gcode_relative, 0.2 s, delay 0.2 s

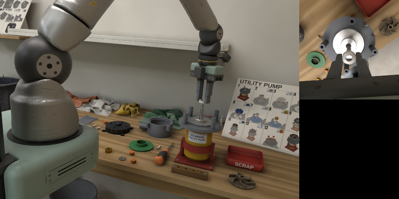R 524 -213 238, 1 0 -100, -40 -92 0, 27. Base. Camera -325 -480 448, 84 48 -25, 51 -86 7

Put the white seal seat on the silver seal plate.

G91 G1 X1.1 Y-0.2 Z-4.3 A0.5 B0.6 C-0.5 S0.0
